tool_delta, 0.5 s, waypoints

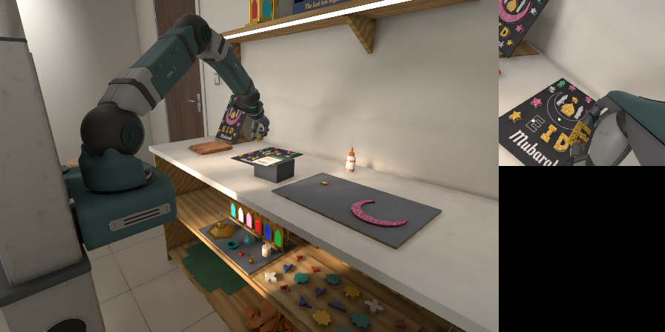R 37 265 1163, -14 98 15, 69 -1 72, 19, tips 17 23 107, 17 69 108, 6 45 64. Base. Camera 379, -1 32 95, 100 2 0

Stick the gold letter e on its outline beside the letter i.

R566534593500510501495t500501498i500496499m500500501 B500500500
